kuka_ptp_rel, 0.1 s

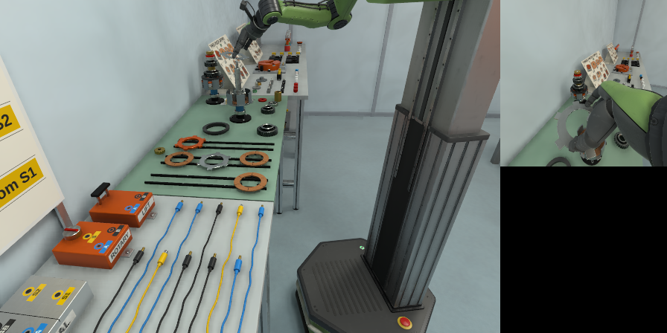R joints -11 51 122 -90 127, 443 -456 1100, 59 -8 -81, -7 -100 4, 52, tips 15 2 125, 13 93 125, 6 45 63, -10 42 56. Torso joints 887. Base. Camera 493 761 1303, -6 -86 -51, -99 10 -4

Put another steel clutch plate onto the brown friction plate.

PTP_REL {A1 -4.78, A2 5.06, A3 -1.84, A4 5.61, A5 7.05}
GRIP(36.6)
